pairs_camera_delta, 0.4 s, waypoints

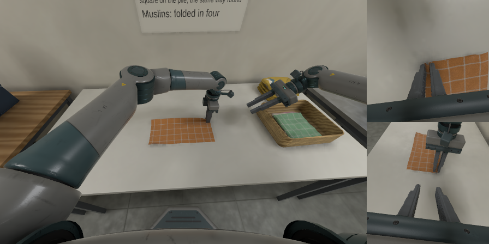R 347 -72 640, -76 44 47, -2 -75 66, 38. L 147 -14 759, 0 66 75, 3 75 -66, 11. Base. Head 0 49. Camera 577, 0 -66 -75

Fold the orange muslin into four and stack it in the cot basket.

R: position x=+1 y=-1 z=+0 rotation rx=+0.0 ry=+0.4 rz=-0.2 grip=-1 | L: position x=+0 y=+4 z=-1 rotation rx=+0.1 ry=-0.4 rz=-0.3 grip=-5 | base forward=+0 left=+0 turn_left=+0.0 | head pan=+0.0 tilt=-0.2
